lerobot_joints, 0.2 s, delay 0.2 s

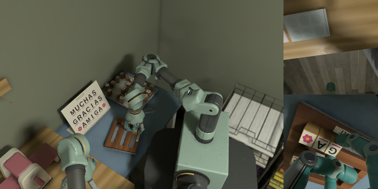R joints 86 46 -82 139 -128 118 145, 335 -182 54, 1 0 -100, 4 100 0, 28, tips 0 27 106, 17 8 147, -18 9 147. L joints 127 46 -100 110 -102 120 -67, 411 226 248, 0 0 -100, 0 -100 0, 142, tips 0 82 147, 71 -41 147, -71 -41 147. Torso joints 252. Base. Camera 119 580 1161, 16 -66 -73, -97 -23 0
{"right_j1.pos": 86.2, "right_j2.pos": 46.2, "right_j3.pos": -81.5, "right_j4.pos": 139.3, "right_j5.pos": -127.6, "right_j6.pos": 117.7, "right_j7.pos": 145.5, "right_grip.pos": 20, "right_thumb_x.pos": 0.0, "right_thumb_y.pos": 27.1, "right_thumb_z.pos": 105.8, "right_index_x.pos": 17.5, "right_index_y.pos": 8.2, "right_index_z.pos": 147.4, "right_middle_x.pos": -17.8, "right_middle_y.pos": 9.1, "right_middle_z.pos": 147.2, "left_j1.pos": 126.6, "left_j2.pos": 46.3, "left_j3.pos": -99.6, "left_j4.pos": 110.5, "left_j5.pos": -101.9, "left_j6.pos": 120.3, "left_j7.pos": -67.2, "left_grip.pos": 100, "left_thumb_x.pos": 0.0, "left_thumb_y.pos": 82.0, "left_thumb_z.pos": 146.6, "left_index_x.pos": 71.1, "left_index_y.pos": -41.0, "left_index_z.pos": 146.5, "left_middle_x.pos": -71.1, "left_middle_y.pos": -41.0, "left_middle_z.pos": 146.5, "t1.pos": 251.9, "forward.pos": 0.0, "left.pos": 0.0, "turn_left.pos": 0.0}

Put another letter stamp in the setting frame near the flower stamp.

{"right_j1.pos": 86.2, "right_j2.pos": 46.2, "right_j3.pos": -81.6, "right_j4.pos": 139.3, "right_j5.pos": -127.6, "right_j6.pos": 117.7, "right_j7.pos": 145.5, "right_grip.pos": 23, "right_thumb_x.pos": 0.0, "right_thumb_y.pos": 27.0, "right_thumb_z.pos": 105.5, "right_index_x.pos": 22.9, "right_index_y.pos": 11.2, "right_index_z.pos": 147.4, "right_middle_x.pos": -23.4, "right_middle_y.pos": 12.6, "right_middle_z.pos": 147.2, "left_j1.pos": 126.6, "left_j2.pos": 46.4, "left_j3.pos": -99.6, "left_j4.pos": 110.5, "left_j5.pos": -101.9, "left_j6.pos": 120.3, "left_j7.pos": -67.2, "left_grip.pos": 100, "left_thumb_x.pos": 0.0, "left_thumb_y.pos": 82.0, "left_thumb_z.pos": 146.6, "left_index_x.pos": 71.1, "left_index_y.pos": -41.0, "left_index_z.pos": 146.5, "left_middle_x.pos": -71.1, "left_middle_y.pos": -41.0, "left_middle_z.pos": 146.5, "t1.pos": 251.9, "forward.pos": 0.0, "left.pos": 0.1, "turn_left.pos": 0.0}
